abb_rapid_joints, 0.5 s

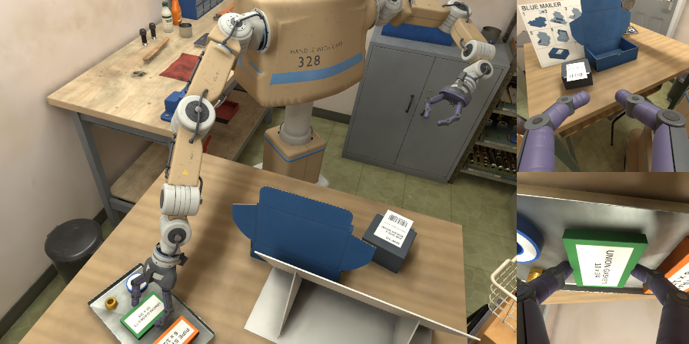R joints 64 50 -100 28 -41 -8 53, 427 -721 19, 20 -48 -86, 92 39 0, 64, tips 0 -42 146, 0 39 146. L joints 54 77 -68 108 -27 38 146, 377 230 254, 20 -92 -34, -98 -21 0, 28, tips 0 22 146, 0 -23 146. Torso joints 652. Base. Camera 915 -735 887, -62 39 -68, 50 86 4
T_ROB_R: MoveAbsJ [64.4,49.6,-99.6,27.7,-41.2,-7.7,52.8], vmax, fine, tool0;
T_ROB_R: g_MoveTo 64.2;
T_ROB_R: Set_thumb [0.0,-41.5,145.8];
T_ROB_R: Set_index [0.0,39.3,146.0];
T_ROB_L: MoveAbsJ [53.8,76.6,-67.9,108.4,-27.4,38.3,145.7], vmax, fine, tool0;
T_ROB_L: g_MoveTo 28.0;
T_ROB_L: Set_thumb [0.0,22.1,145.7];
T_ROB_L: Set_index [0.0,-22.5,146.2];
Set_torso [652.3];
Set_base [0.0,0.0,0.0];

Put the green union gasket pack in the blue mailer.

T_ROB_R: MoveAbsJ [66.7,53.1,-99.1,34.3,-43.4,-10.9,53.4], vmax, fine, tool0;
T_ROB_R: g_MoveTo 48.6;
T_ROB_R: Set_thumb [0.0,-24.2,142.8];
T_ROB_R: Set_index [0.0,15.0,141.1];
T_ROB_L: MoveAbsJ [53.8,76.6,-67.9,108.5,-27.3,38.3,145.7], vmax, fine, tool0;
T_ROB_L: g_MoveTo 28.1;
T_ROB_L: Set_thumb [0.0,22.3,145.4];
T_ROB_L: Set_index [0.0,-22.6,146.2];
Set_base [0.0,0.1,0.0];
